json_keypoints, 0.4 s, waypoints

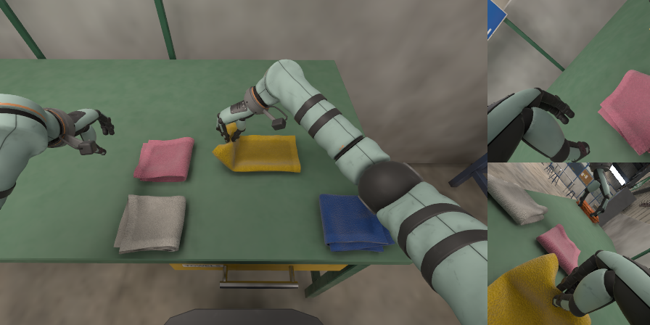R 571 40 884, 0 14 -99, 0 99 14, 3, tips 14 27 105, 18 42 105, 3 43 106. L 501 308 949, 14 0 -99, -99 0 -14, 39, tips 13 -14 104, 18 -65 105, 4 -65 105. Base. Head 0 45. Camera 149 1 1342, 60 0 -80, 0 -100 0
{"right": {"points": [570.5, 23.2, 1003.2, 570.8, 28.3, 882.8, 570.8, 51.3, 886.0], "thumb": [13.6, 26.5, 104.7], "index": [18.0, 42.1, 105.5], "middle": [2.8, 42.5, 105.7]}, "left": {"points": [484.2, 308.1, 1068.0, 472.0, 308.1, 945.1, 530.3, 308.3, 953.4], "thumb": [12.5, -13.8, 104.2], "index": [17.6, -65.3, 105.2], "middle": [3.6, -65.2, 105.3]}, "base": [0.0, 0.0, 0.000], "head": [0.000, 0.784]}

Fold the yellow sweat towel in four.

{"right": {"points": [571.1, -3.6, 1018.6, 571.3, 12.6, 899.3, 571.2, 32.2, 903.6], "thumb": [16.4, 57.8, 90.2], "index": [14.6, 20.0, 93.4], "middle": [4.3, 31.7, 99.1]}, "left": {"points": [484.4, 308.3, 1067.7, 472.2, 308.2, 944.8, 530.4, 308.5, 953.1], "thumb": [12.6, -13.7, 104.2], "index": [17.6, -65.0, 105.1], "middle": [3.7, -65.9, 105.3]}, "base": [0.0, 0.2, 0.000], "head": [0.000, 0.787]}
